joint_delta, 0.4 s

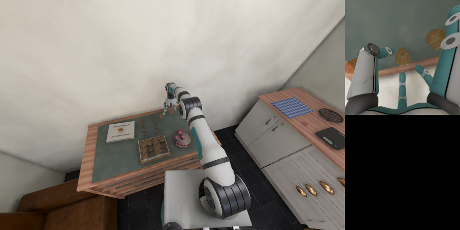R joints -14 74 44 0 63 -20, 768 174 84, 0 0 -100, 83 56 0, 66, tips 0 -41 146, 112 -36 129, 24 33 147, -24 33 147, -111 -36 131. Torso joints 838. Base. Camera 21 186 899, 64 -2 -77, -3 -100 0

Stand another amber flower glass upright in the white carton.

R502515501504479496472t500515501i499499500m491487500r509487500l499499498 B500500500
